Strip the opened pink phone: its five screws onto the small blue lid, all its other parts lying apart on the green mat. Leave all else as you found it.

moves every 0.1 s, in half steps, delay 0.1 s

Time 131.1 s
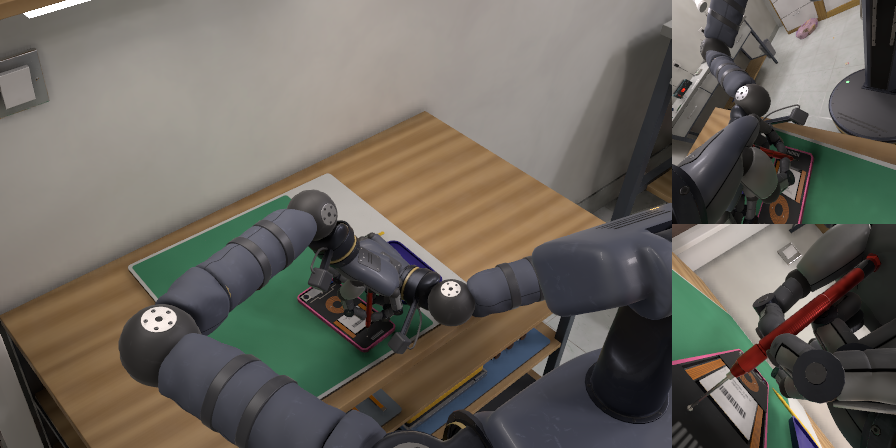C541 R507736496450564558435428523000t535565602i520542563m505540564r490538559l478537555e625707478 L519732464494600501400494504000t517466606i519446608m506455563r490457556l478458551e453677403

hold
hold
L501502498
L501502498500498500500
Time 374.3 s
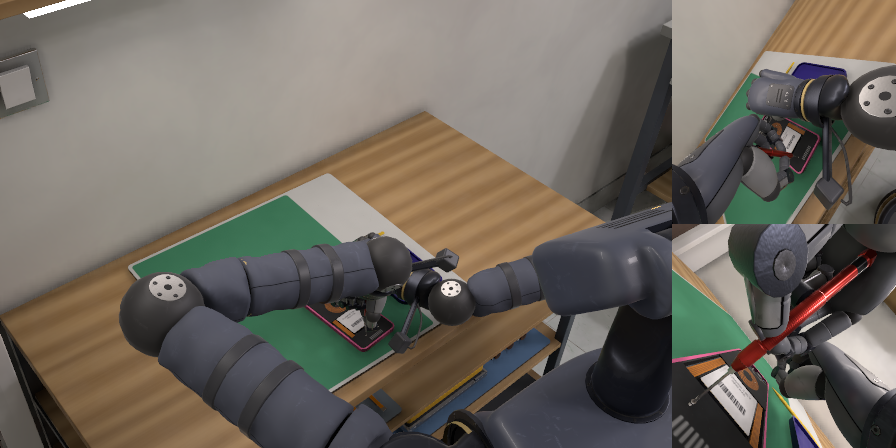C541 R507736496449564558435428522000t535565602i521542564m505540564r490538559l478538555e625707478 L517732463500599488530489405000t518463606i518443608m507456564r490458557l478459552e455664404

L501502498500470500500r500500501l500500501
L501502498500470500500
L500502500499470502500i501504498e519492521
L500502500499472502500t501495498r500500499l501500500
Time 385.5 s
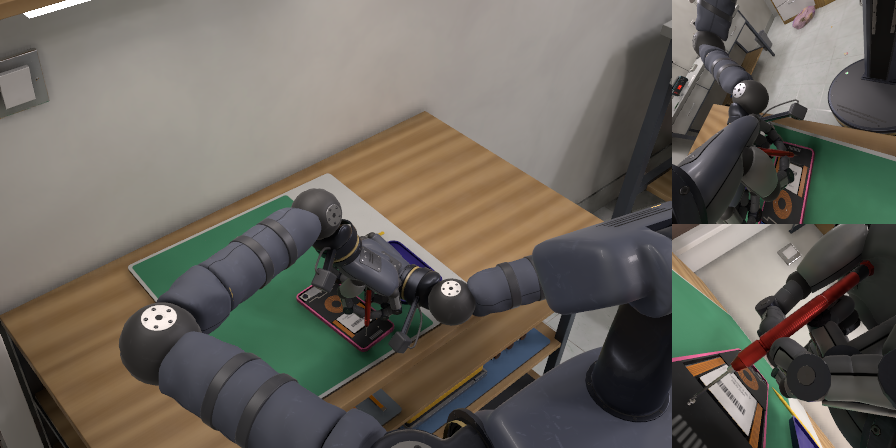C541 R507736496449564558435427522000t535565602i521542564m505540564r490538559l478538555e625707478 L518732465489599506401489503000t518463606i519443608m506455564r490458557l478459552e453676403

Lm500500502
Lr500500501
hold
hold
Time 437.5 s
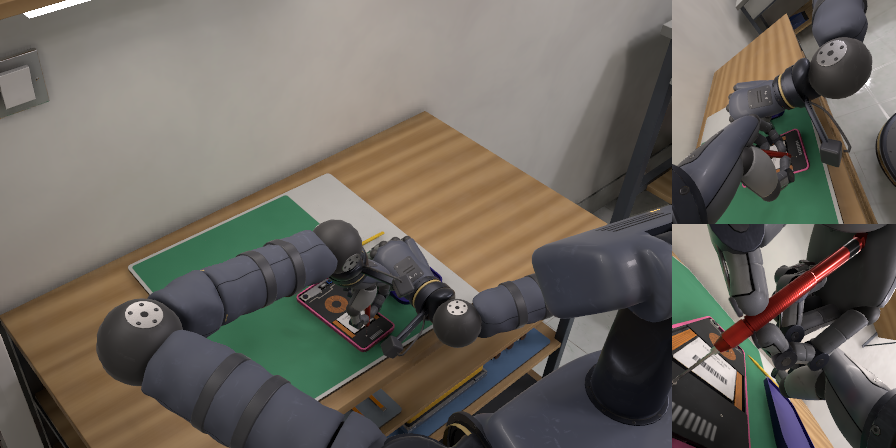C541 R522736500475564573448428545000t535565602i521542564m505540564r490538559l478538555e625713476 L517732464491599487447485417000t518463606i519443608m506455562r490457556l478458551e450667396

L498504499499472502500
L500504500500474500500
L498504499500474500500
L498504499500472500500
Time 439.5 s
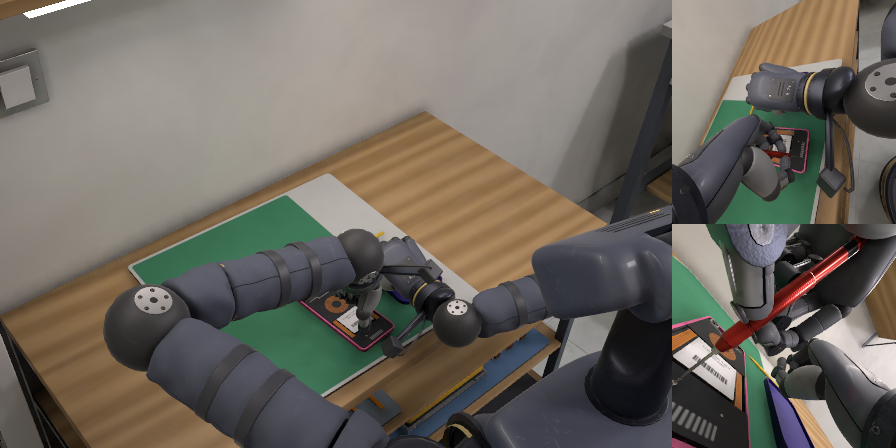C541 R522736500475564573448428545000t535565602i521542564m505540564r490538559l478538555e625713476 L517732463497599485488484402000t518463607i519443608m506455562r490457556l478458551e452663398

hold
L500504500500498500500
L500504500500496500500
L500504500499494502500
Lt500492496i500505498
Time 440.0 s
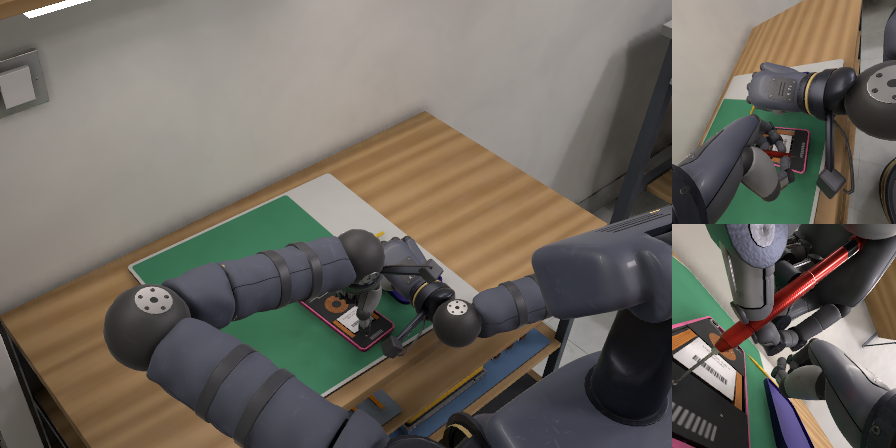C541 R522736500475564573448428545000t535565602i521542564m505540564r490538559l478538555e625713476 L517732463498599485490484402000t518463607i519443607m506455562r490457556l478458551e452663398

L499504502500496500500
L497504500500496500500
hold
hold
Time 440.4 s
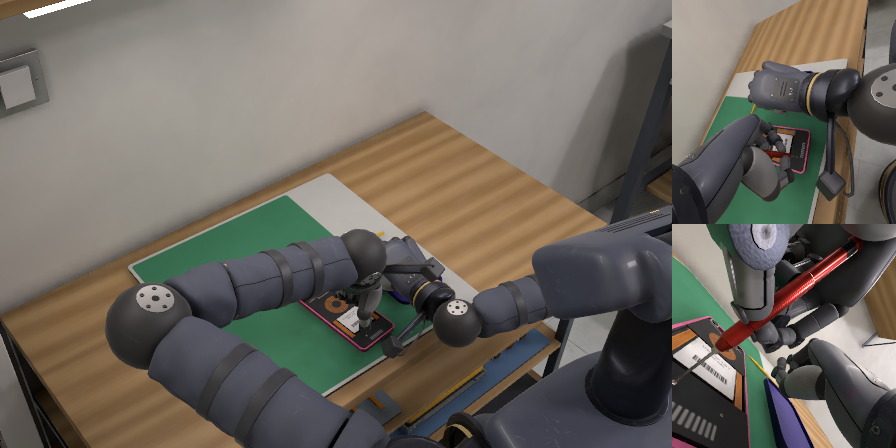C541 R522736500475564573448428545000t535565602i521542564m505540564r490538559l478538555e625713476 L517732463498599484493484402000t518463606i518443608m506455562r490457556l478458551e453663399

hold
hold
hold
hold
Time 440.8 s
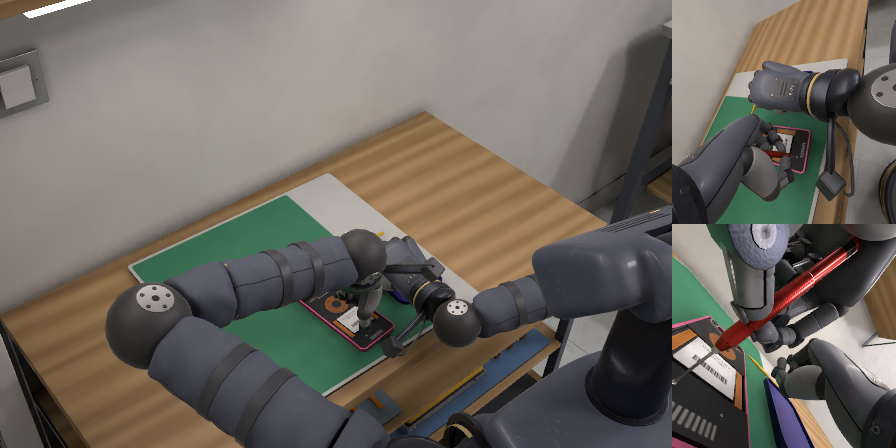C541 R522736500475564573448428545000t535565602i521542564m505540564r490538559l478538555e625713476 L517732463498599484493484402000t518463606i518443608m506455562r490457556l478458551e453663399

L500504500500494500500
L498504499500486500500
L498504499500478500500
L498504499500472500500
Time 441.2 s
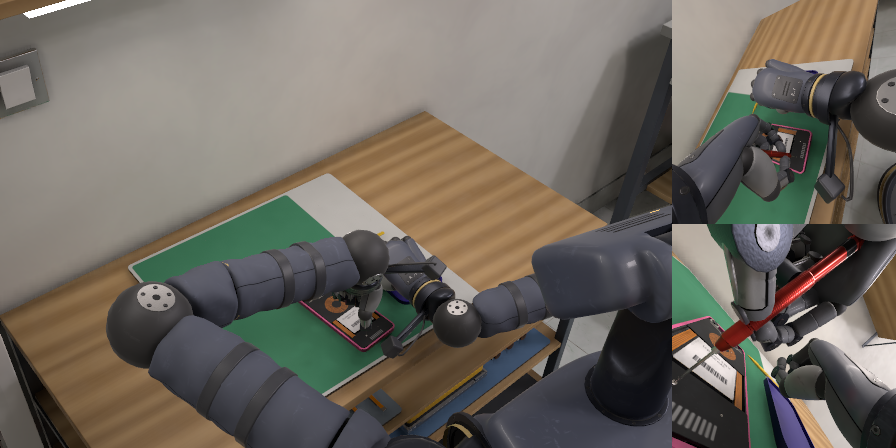C541 R522736500475564573448428545000t535565602i521542564m505540564r490538559l478538555e625713476 L517732463499599485500485401000t518463606i518443608m506455562r490457556l478458551e453663399

L500504497499470502500
L501504498499470502500
L501504498500470500500
L500504497500470500500e513492516
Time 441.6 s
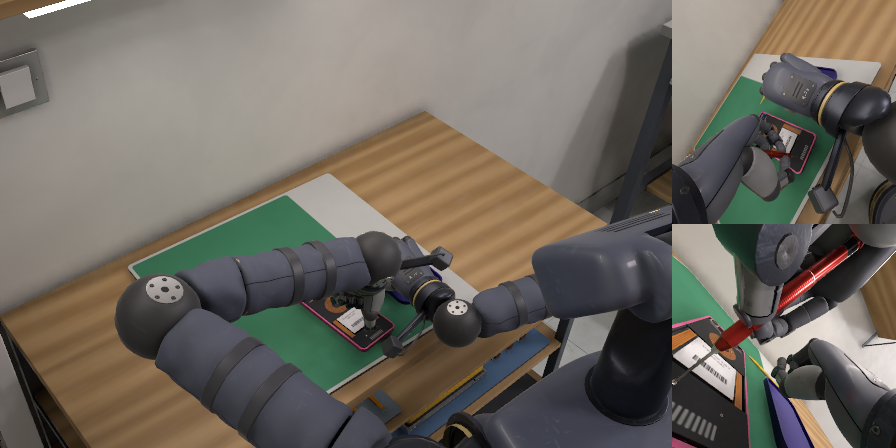C541 R522736500475564573448428545000t535565602i521542564m505540564r490538559l478538555e625713476 L517732463503599485521484404000t518463606i518443608m506455562r490457556l478458551e455663402

L500504497497470500500
L500504500497470500500
L501504498500470500500
L500504497500470500500
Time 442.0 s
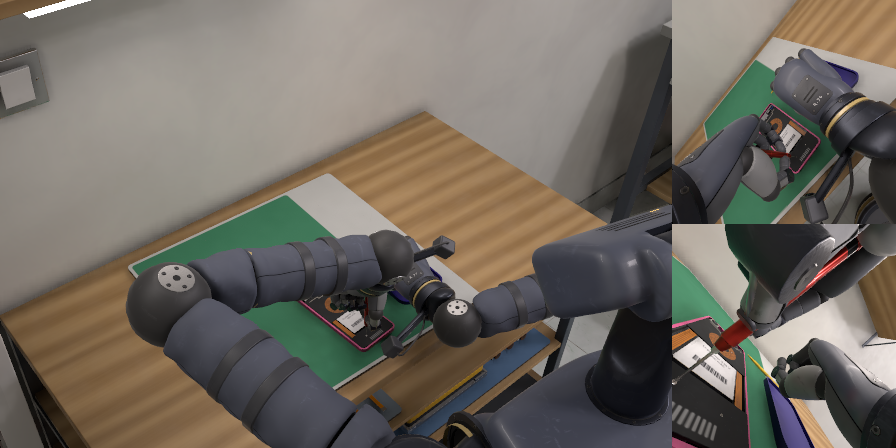C541 R522736500475564573448428545000t535565602i521542564m505540564r490538559l478538555e625713476 L517732463506599485542484411000t518463606i518443608m506455562r490457556l478458551e457661405

L500504497499470502500
L501504498499470502500
L501504498500470500500
L500504500500470500500e516494516
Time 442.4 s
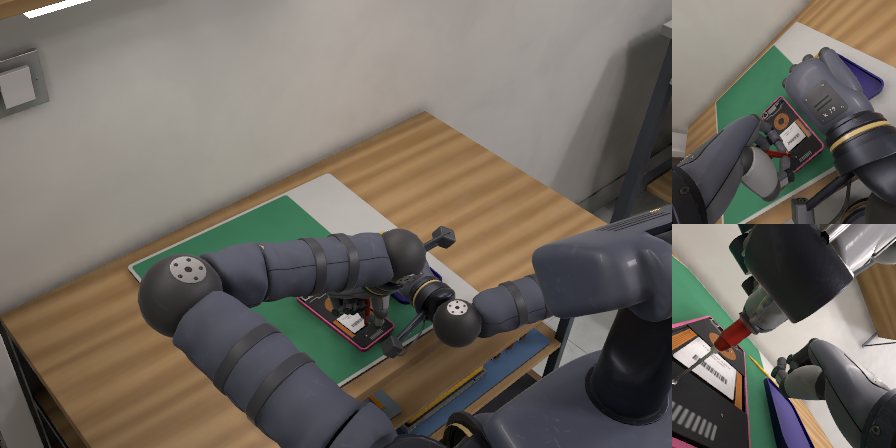C541 R522736500475564573448428545000t535565602i521542564m505540564r490538559l478538555e625713476 L517732463509599487561484422000t518463606i518443608m506455562r490457556l478458551e460661409

L500504500497470500500
L501504498497470500500
L501504498500470500500
L501504498500470500500
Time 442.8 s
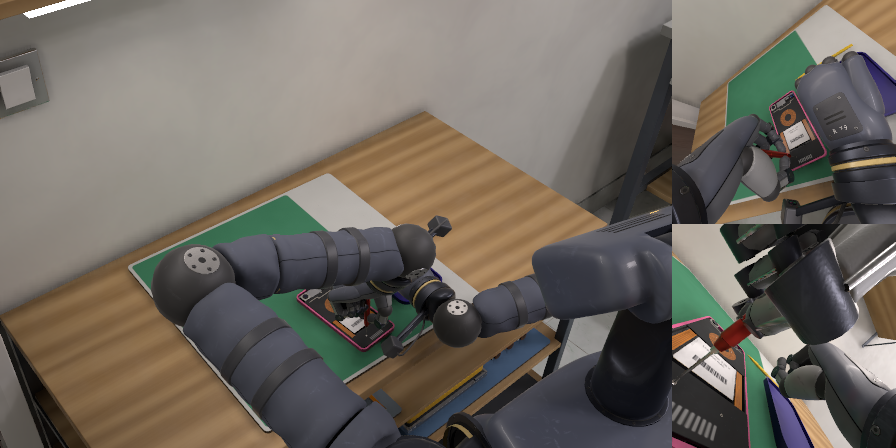C541 R522736500475564573448428545000t535565602i521542564m505540564r490538559l478538555e625714476 L517732463512599489577484438000t518463606i518443608m506455562r490457556l478458551e463661412

L501504498500470500500
L500504500500470500500
L501504498497470500500
L501504498497470500500
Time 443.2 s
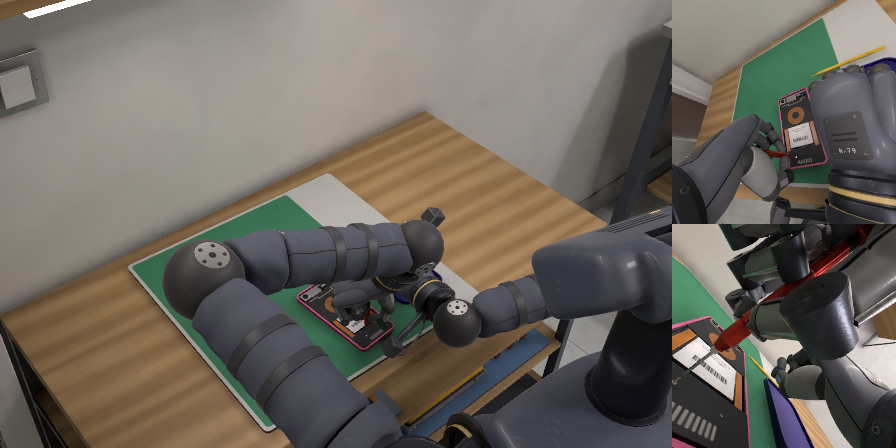C541 R522736500475564573448428545000t535565602i521542564m505540564r490538559l478538555e625714476 L518732462514599493589484457000t518463606i518443608m506455562r490457556l478458551e466661415

L501504498500470500500
L501504498500470500500e515496513
L500504500500470500500
L503504500500470500500
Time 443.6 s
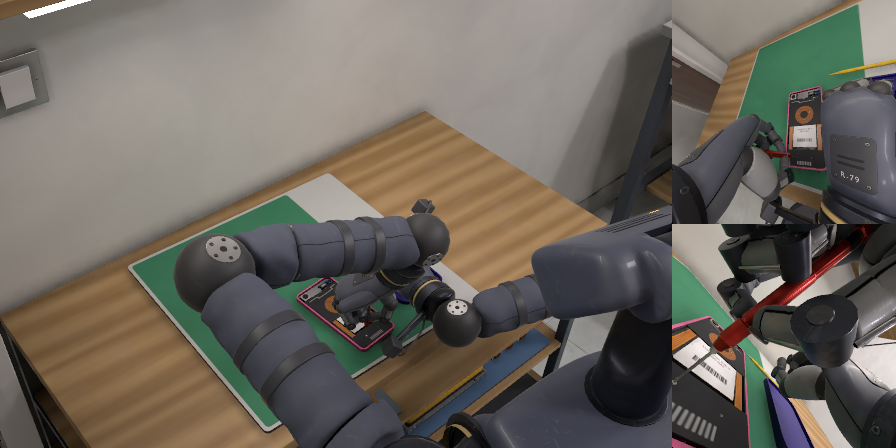C541 R522736500475564573448428545000t535565602i521542564m505540564r490538559l478538555e625713476 L518732462516599496596484477000t518463606i518443608m506455562r490457556l478458551e469661417

L501504498497470500500
L500504500497470500500
L500504500500470500500e515492510
L501504498500472500500e519478508
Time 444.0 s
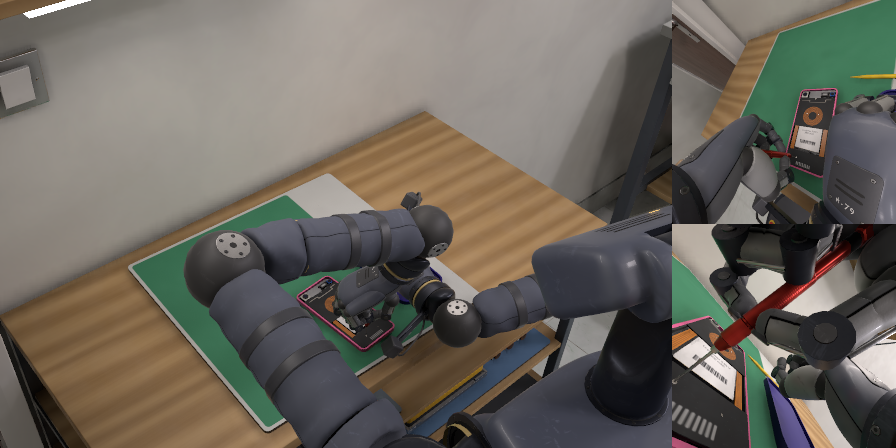C541 R522736500475564573448428545000t535565602i521542564m505540564r490538559l478538555e625713476 L518732463516599499599484500000t518463606i518443608m506455562r490457556l478458551e471662420

L501504498500478500500
L502504501498486499500
L500504500498492499500
hold
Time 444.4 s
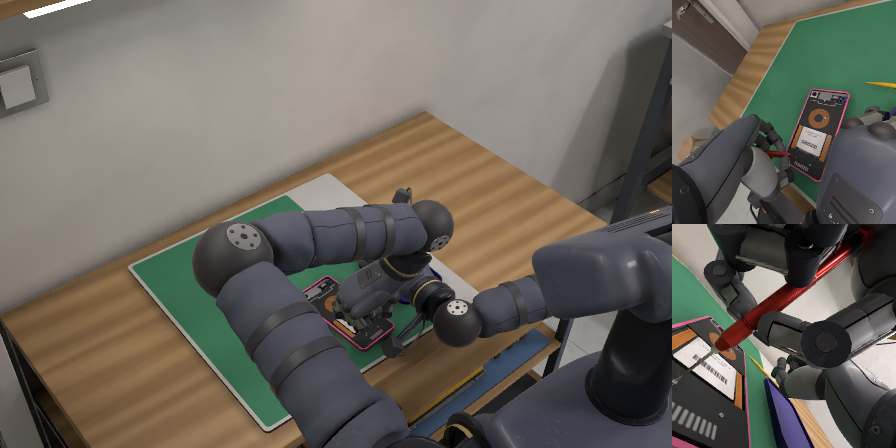C541 R522736500475564573448428545000t535565602i521542564m505540564r490538559l478538555e625714476 L518732463516599502598484514000t518463606i518443608m506455562r490457556l478458551e474659421

hold
hold
hold
hold
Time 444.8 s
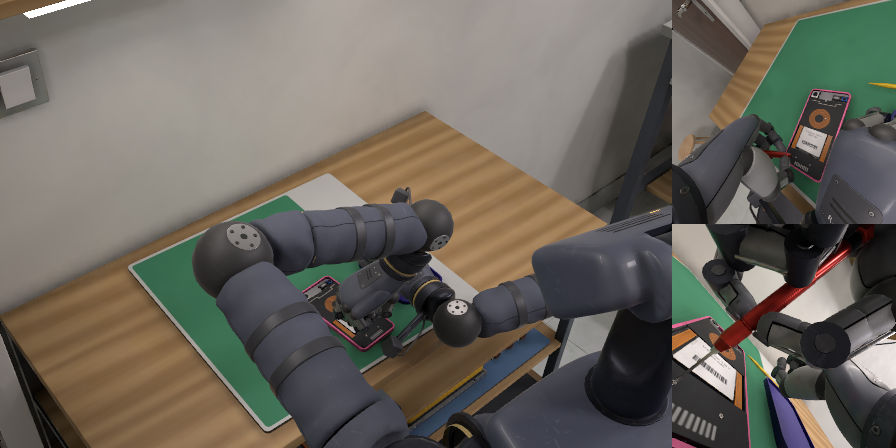C541 R522736500475564573448428545000t535565602i521542564m505540564r490538559l478538555e625713476 L518732463516599502598484514000t518463606i518443608m506455562r490457556l478458551e474659421

hold
L501500498
L501498498
L500496500
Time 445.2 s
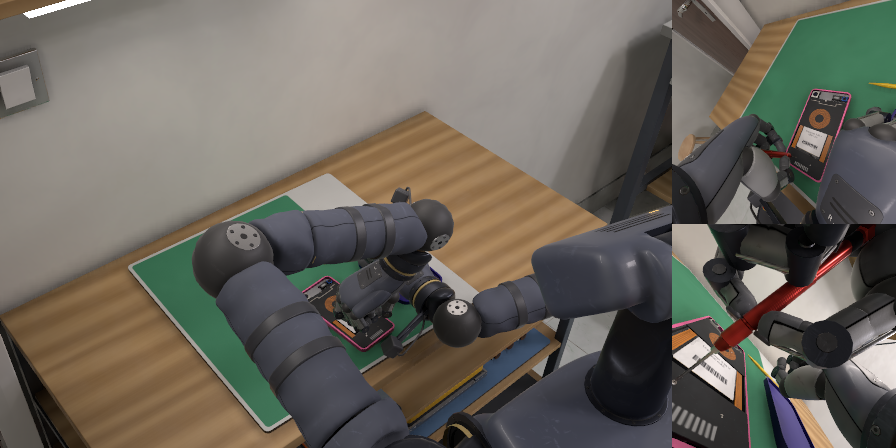C541 R522736500475564573448428545000t535565602i521542564m505540564r490538559l478538555e625713476 L518732463516599502598484514000t518463606i518443608m506455562r490457556l478458551e474659421

L500492500
L500492500
L500494500
L500496500
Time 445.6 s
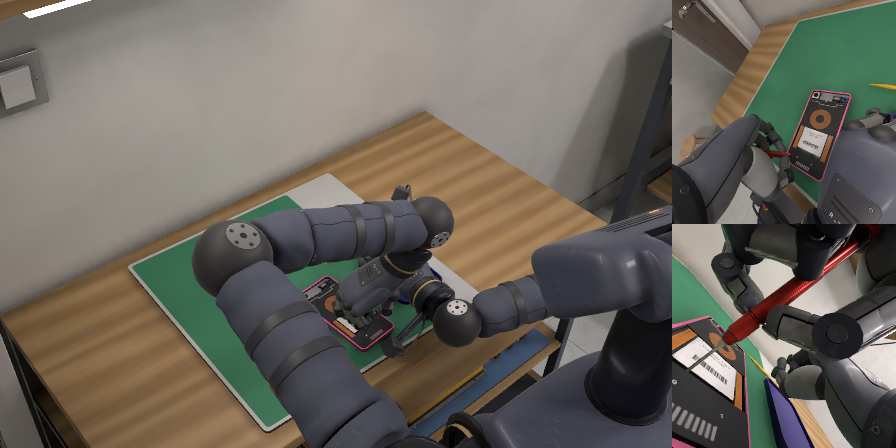C541 R522736500475564573448428545000t535565602i521542564m505540564r490538559l478538555e625713476 L518731463516599502598484514000t518463606i518443608m506455562r490457556l478458551e474659421

hold
hold
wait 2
L500502500500514500500
L500504500500532500500
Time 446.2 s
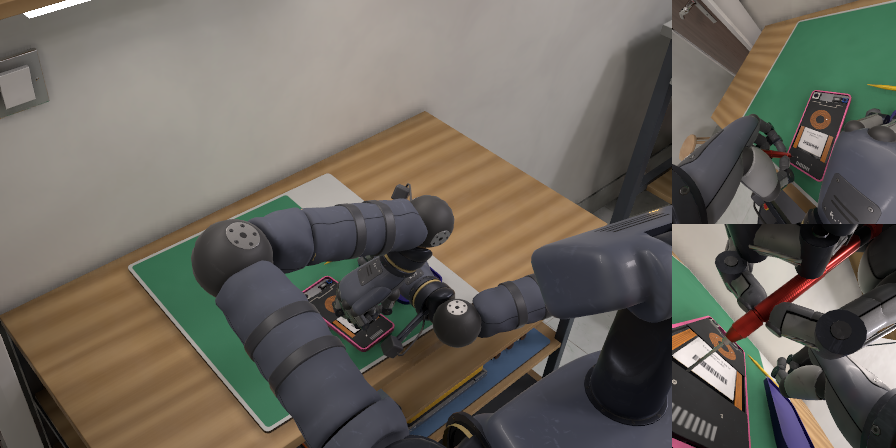C541 R522736500475564573448428545000t535565602i521542564m505540564r490538559l478538555e625713476 L518731463516599502598484514000t518463606i518443608m506455562r490457556l478458551e474659421

L498500499500552500500
L497498500500572500500e478486477
L499496502500586500500
L499498502502594501500
